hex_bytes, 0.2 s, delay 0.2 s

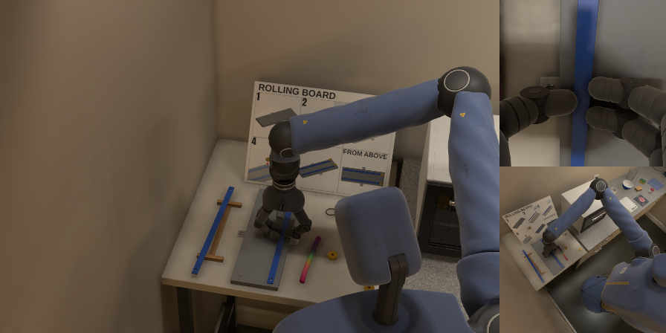R 89 1508 1553, 0 100 1, -98 0 21, 9, tips 0 -17 159, 15 14 160, -15 14 160. Base. Camera 1527, 0 63 78, 100 0 0

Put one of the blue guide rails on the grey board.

7FB8007FB800800800DED8007D4802800830800800830800800800800
